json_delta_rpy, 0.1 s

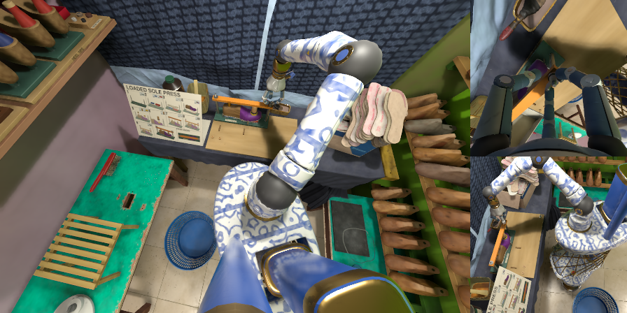R 534 -204 936, 0 1 -100, -96 27 0, 30, tips 0 -22 147, 20 10 146, -20 14 147. Base. Head -15 66. Camera -3 135 1569, 39 -10 -91, -26 -97 0

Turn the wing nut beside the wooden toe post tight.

{"arm": {"position": {"x": -1.5, "y": -1.7, "z": -0.3}, "rotation": {"roll": 0.1, "pitch": 0.2, "yaw": -12.5}, "grip": 0.20}}
